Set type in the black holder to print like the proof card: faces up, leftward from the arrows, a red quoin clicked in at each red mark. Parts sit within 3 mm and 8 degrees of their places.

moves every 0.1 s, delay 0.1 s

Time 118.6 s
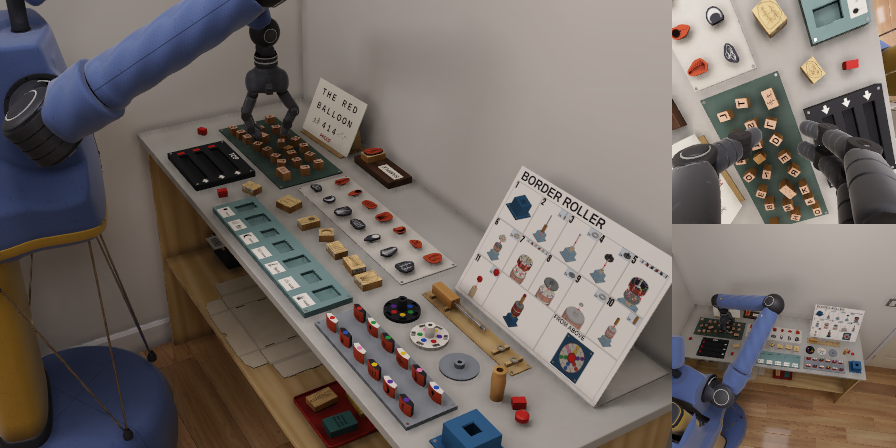C531 R458730759500600500401500483042t500463677i515528678m485528678e468601659

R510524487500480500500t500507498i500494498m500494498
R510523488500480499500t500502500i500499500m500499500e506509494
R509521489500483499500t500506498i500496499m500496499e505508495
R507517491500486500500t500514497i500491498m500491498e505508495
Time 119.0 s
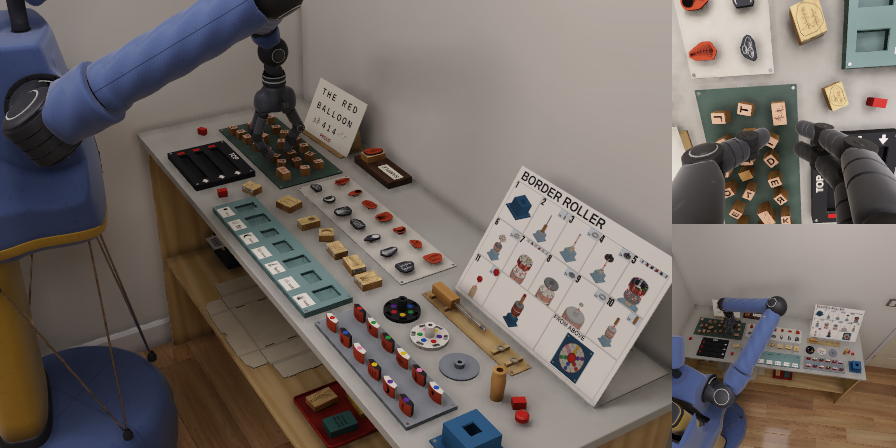C531 R462740754500600500410500457031t500471676i515524678m485524678e470605657

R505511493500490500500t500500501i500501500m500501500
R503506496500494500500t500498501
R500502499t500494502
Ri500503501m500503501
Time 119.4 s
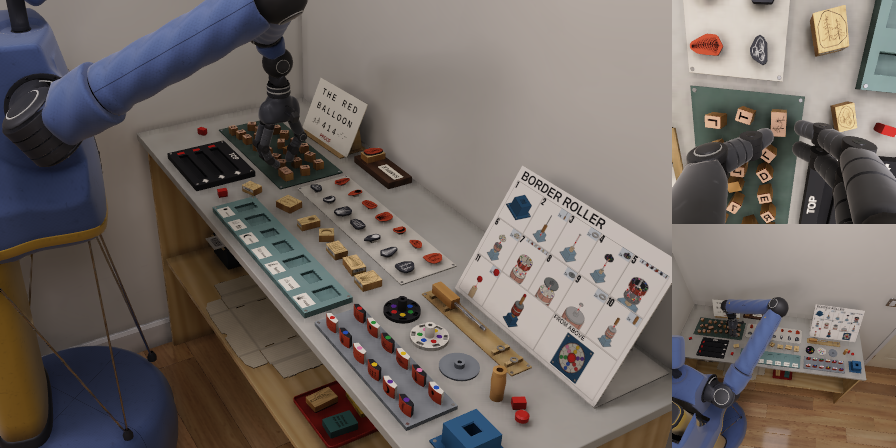C531 R464744752499600500415499448028t500474676i515524677m485524677e471606656

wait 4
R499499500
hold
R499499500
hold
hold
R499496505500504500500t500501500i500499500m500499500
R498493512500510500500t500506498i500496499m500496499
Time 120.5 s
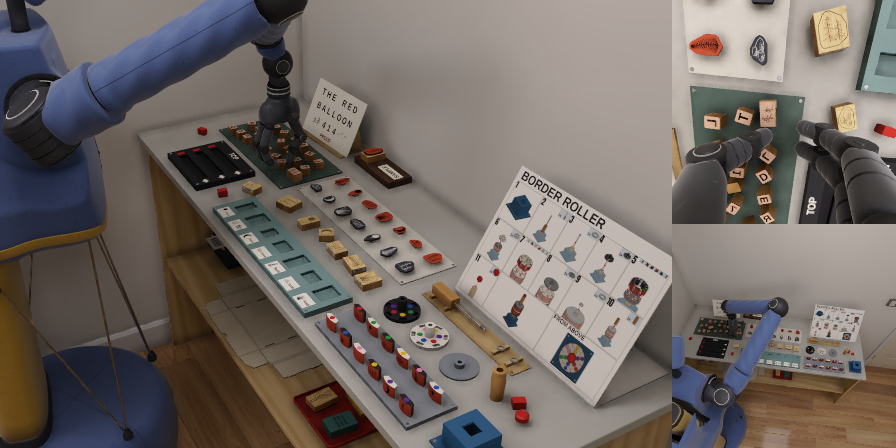C531 R464744752500600500414500449029t500473677i515525678m485525678e471607656

R496492525500521499500t500502500i500497500m500497500
R495493536500532499500t500506499i500495499m500495499e502507529
R494496545500541500500t500498501i500501500m500501500e502512538
R493499550500546500500t500499500i500501500m500501500e503517542
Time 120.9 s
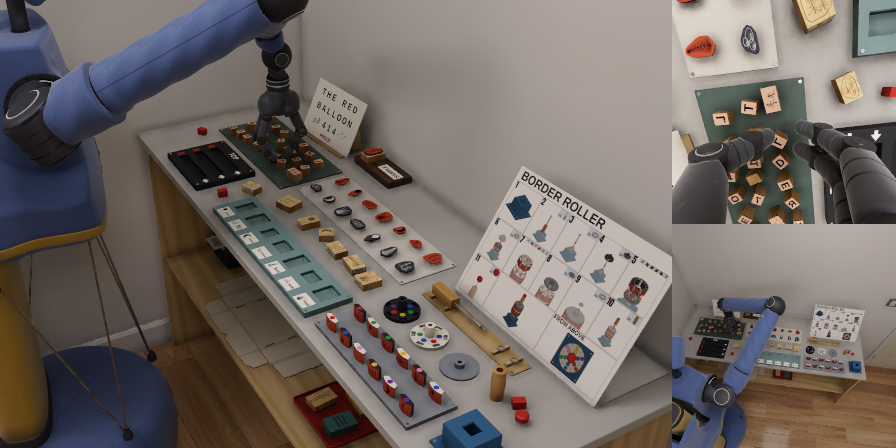C531 R463741763500600500402500482021t500478676i515522678m485522678e472609667

R493501554500549500500t500498501e503522546
R493500555500550499500e501523546
R493500555500551499500e499524547
R492500555501550499500e497525546
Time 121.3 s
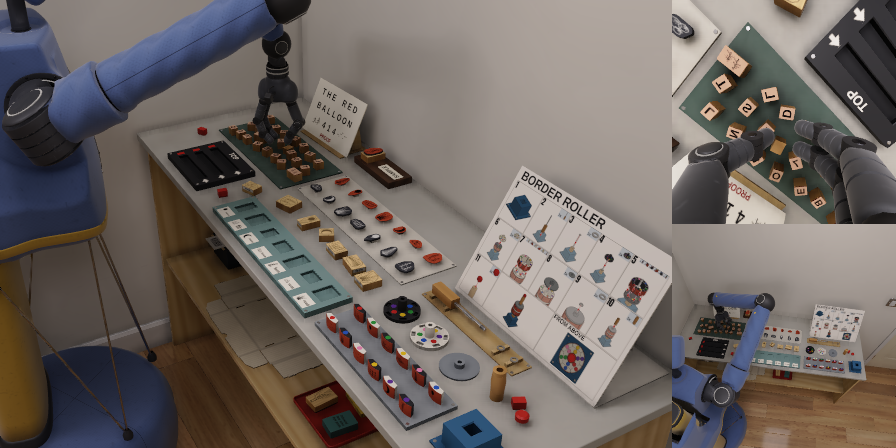C531 R461741785499600499413500550024t500476677i515523678m485523678e472618687

R493500556501551499500e495525547
R493502554501550499500e491522547
R493503550501546499500e484510546
R493505544501541499500e484509541
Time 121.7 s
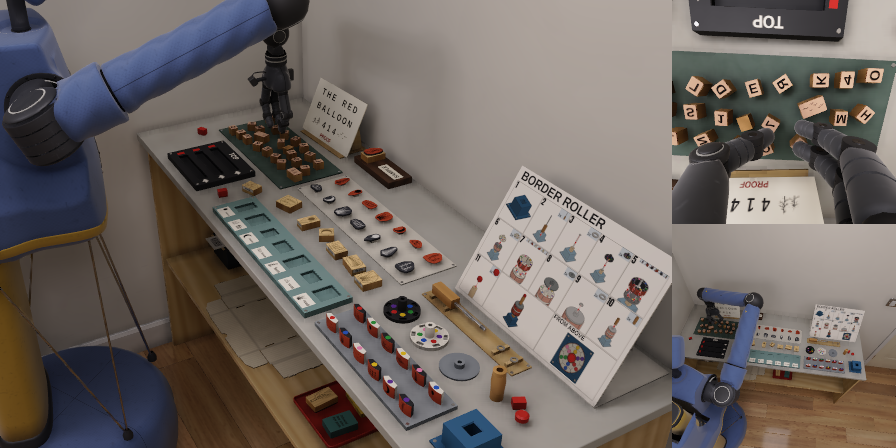C531 R459742805499600500461500592024t500476677i515523678m485523678e469624702

R495506533501530499500
R497507522501520499500
R499506510501510500500
hold
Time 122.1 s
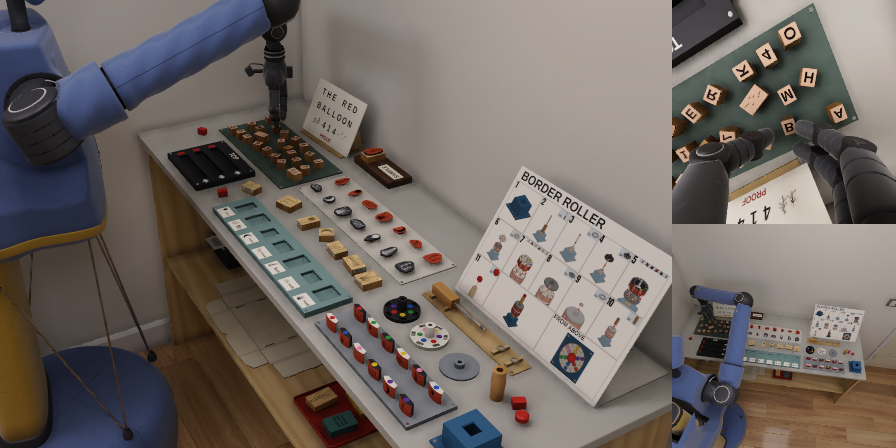C531 R457745820500600500506500600024t500476677i515523678m485523678e464629716

R499500499
R499499499500500499500
R499499500
hold
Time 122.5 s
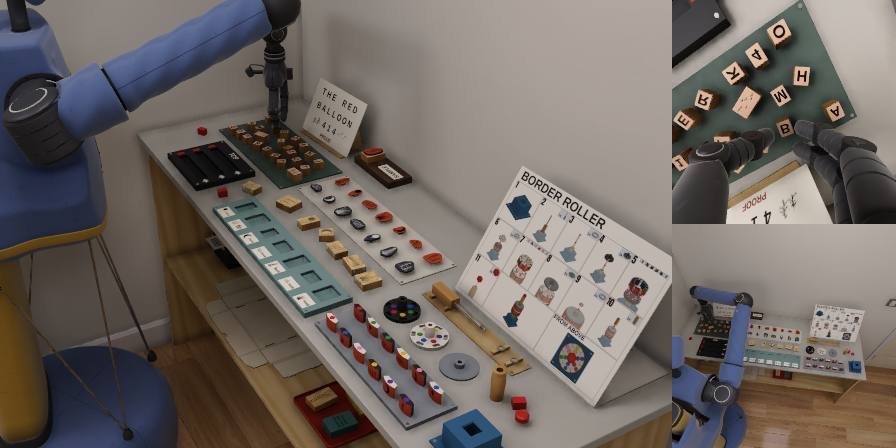C531 R457746821500600500509500600024t500476677i515523678m485523678e464630717

hold
R499501500
R499503500500501500500
R499505500
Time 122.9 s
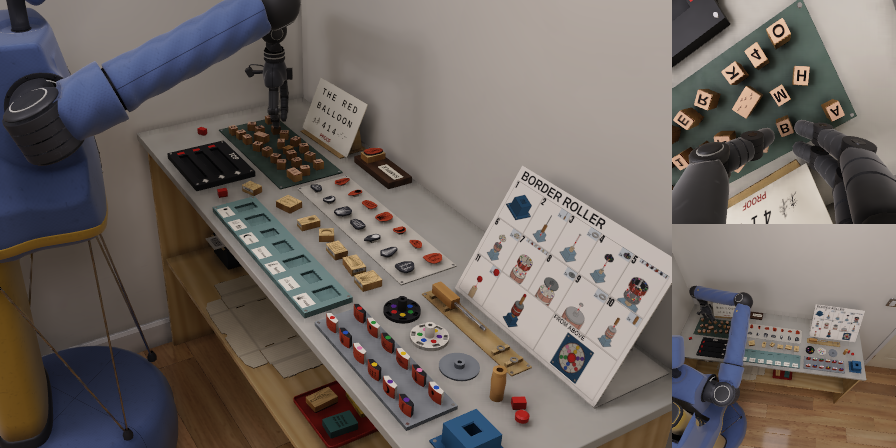C531 R457746821500600500509500600024t500476677i515523678m485523678e464630717

R500505500
R499505500
R499505500
R499505500
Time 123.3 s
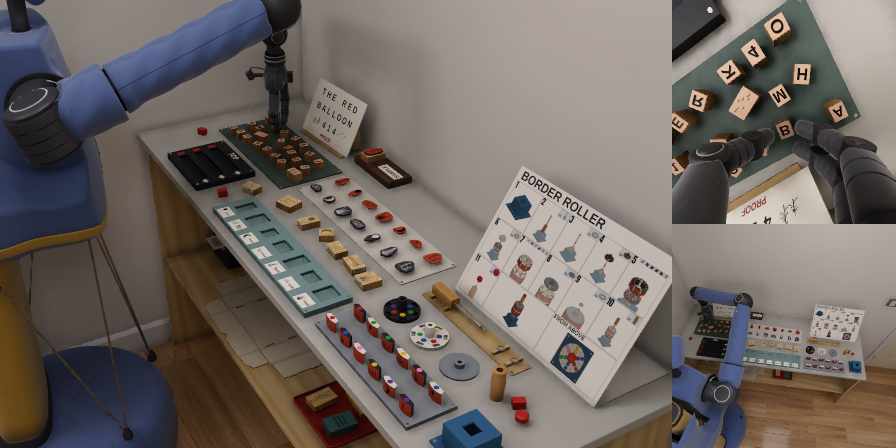C531 R457749821500600500510500599024t500476677i515523678m485523678e465632717

R499504500
R499502500
hold
Rt500504500i500498501m500498501
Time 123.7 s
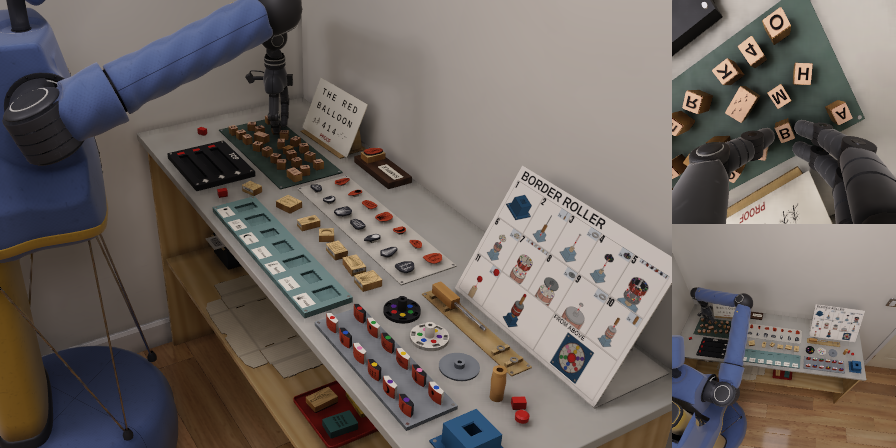C531 R457751821500600500510500599024t500476677i515523678m485523678e465633717

R499499500t500505500i500496501m500496501
Rt500505500i500496500m500496500
Rt500504500i500494500m500494500
Rt500503499i500497499m500497499
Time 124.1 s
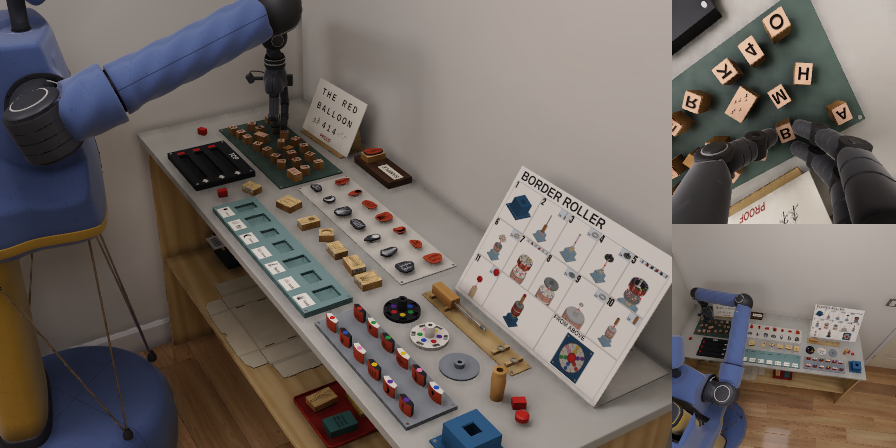C531 R457751821500600500510500599015t500481677i515519678m485519678e465633717

Rt500505498i500496499m500496499
Rt500508497i500494498m500495498
hold
Ri500493498
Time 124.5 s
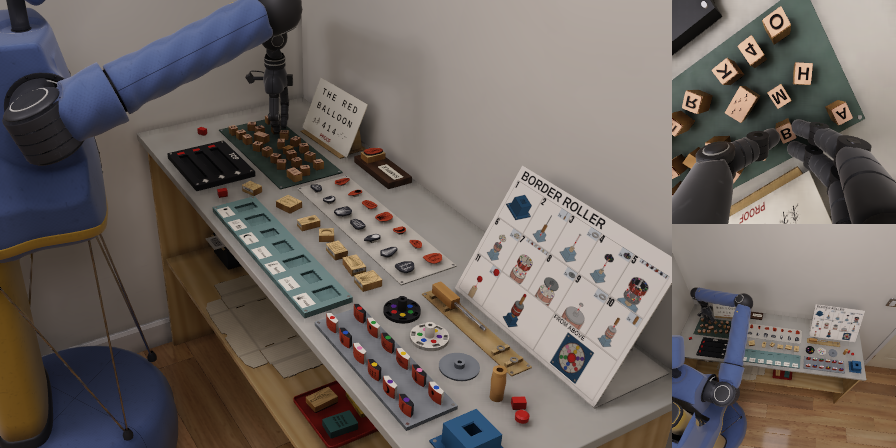C531 R457751821500600500510500599011t500484676i515519678m485515677e465633717

Ri500492497m500498499
Ri500491497
hold
R499494500
R499488500
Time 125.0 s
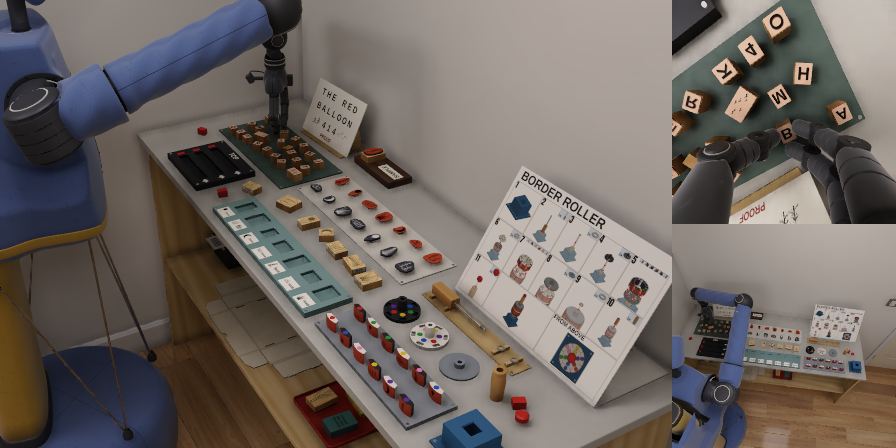C531 R457750821500600500510500599009t500484676i515519678m485512676e465633717

R499481500e496488498
R499479499e492479499
R497482496e492476497
R494488490500499500500e497482492
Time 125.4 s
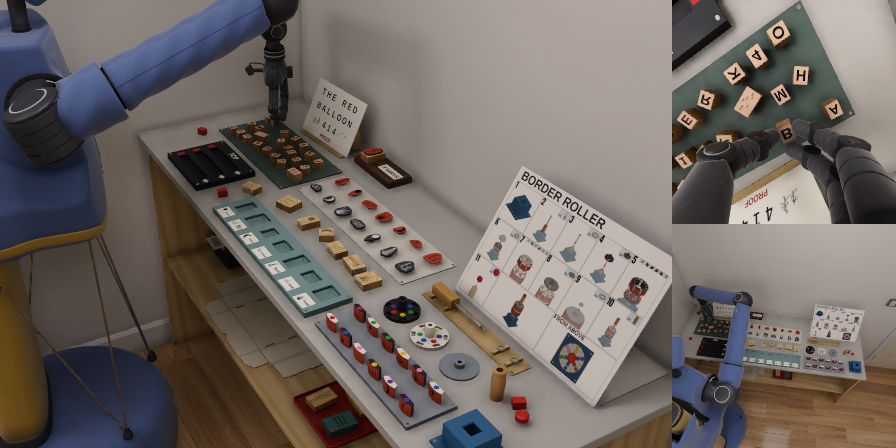C531 R457743820500600500510500599009t500484676i515519678m485512676e462625716

R487493479e505489482
R482493467500498501500e511492472
R476494456501497501500e515493463
R473496450501497501500e516495459
